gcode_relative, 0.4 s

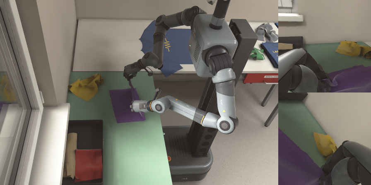R 475 -103 907, 9 -24 -97, 99 8 7, 0, tips 15 41 123, 24 49 124, 6 49 125, -13 47 121. L 447 116 896, 11 -63 -77, -99 -10 -5, 0, tips 15 -42 123, 24 -49 125, 6 -49 124, -13 -48 121. Base. Camera 616 1203 2133, -12 -69 -72, -99 9 8

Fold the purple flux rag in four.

T1 G91 G1 X21.8 Y2.7 Z-20.2 A0.3 B1.2 C1.4 S0.0
T2 G91 G1 X15.8 Y1.6 Z-16.6 A0.5 B0.9 C0.4 S0.0
